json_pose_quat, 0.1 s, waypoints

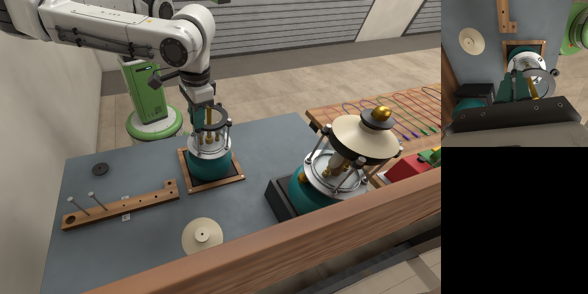R 732 -67 271, 0 -1 -100, -100 8 0, 12. Base. Camera 1107 -257 637, -54 39 -75, 55 83 4
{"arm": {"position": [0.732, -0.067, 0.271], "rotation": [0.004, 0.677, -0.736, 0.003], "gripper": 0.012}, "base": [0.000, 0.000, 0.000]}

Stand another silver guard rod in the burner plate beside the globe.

{"arm": {"position": [0.732, -0.067, 0.257], "rotation": [0.000, 0.677, -0.736, 0.000], "gripper": 0.009}}
